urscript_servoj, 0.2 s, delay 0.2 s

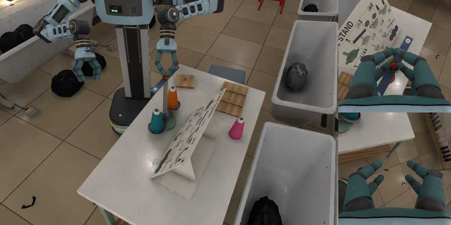R joints 49 38 -50 119 37 -85 100, 543 -108 251, 63 17 -76, 63 -69 36, 50, tips 18 -33 131, 19 33 131, -19 33 131, -19 -33 131. L joints 106 58 -97 109 68 -68 145, 593 240 339, 64 -1 -77, 0 -100 1, 0, tips 19 6 130, 19 -7 130, -19 -15 131, -19 12 131. Torso joints 677. Base. Camera 1357 250 942, -67 1 -74, -2 100 3
servoj([0.8512, 0.6709, -0.8707, 2.0717, 0.6419, -1.4769, 1.7386]) # right
rq_move(142) # right
set_thumb([0.018, -0.033, 0.131]) # right
set_index([0.019, 0.033, 0.131]) # right
set_middle([-0.019, 0.033, 0.131]) # right
set_ring([-0.019, -0.033, 0.131]) # right
servoj([1.8440, 1.0204, -1.6937, 1.8942, 1.1916, -1.1904, 2.5298]) # left
rq_move(255) # left
set_thumb([0.019, 0.006, 0.130]) # left
set_index([0.019, -0.007, 0.130]) # left
set_middle([-0.019, -0.015, 0.131]) # left
set_ring([-0.019, 0.012, 0.131]) # left
set_torso([0.677])
set_base([0.000, 0.000, 0.0000])

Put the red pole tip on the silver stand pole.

rq_move(141) # right
set_middle([-0.019, 0.034, 0.131]) # right
set_ring([-0.019, -0.034, 0.131]) # right
servoj([1.8426, 1.0208, -1.6943, 1.8950, 1.1905, -1.1894, 2.5309]) # left
rq_move(226) # left
set_thumb([0.019, 0.016, 0.131]) # left
set_index([0.019, -0.016, 0.131]) # left
set_middle([-0.019, -0.017, 0.131]) # left
set_ring([-0.019, 0.017, 0.131]) # left
